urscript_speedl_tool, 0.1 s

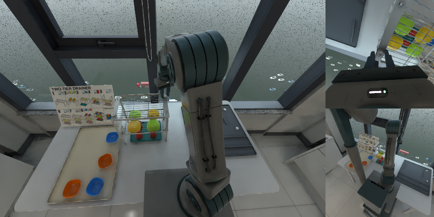R 14 491 541, 1 100 0, -87 1 -50, 27. Base. Camera 790, 0 75 66, 100 0 0

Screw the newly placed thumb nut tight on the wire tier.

speedl(in_tool([-0.007, -0.001, -0.001, -0.05, 0.02, -2.23]), a=5)
rq_move(191)
set_base([0.000, 0.000, 0.00])
